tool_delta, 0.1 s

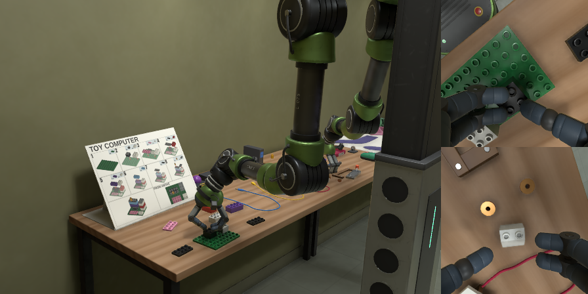R 485 630 1962, 3 100 -7, 41 -7 -91, 42, tips 0 -30 130, 12 29 131, -12 29 131. L -24 640 1364, 0 100 -1, -99 0 -12, 11, tips 0 14 128, 12 -14 130, -12 -14 130. Base. Camera 672, 1 26 97, 100 -2 0

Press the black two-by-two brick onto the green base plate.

R500500500t500500500i500500500m500500500 L500501503500500500489t500495497i500504498m500504498 B500500500
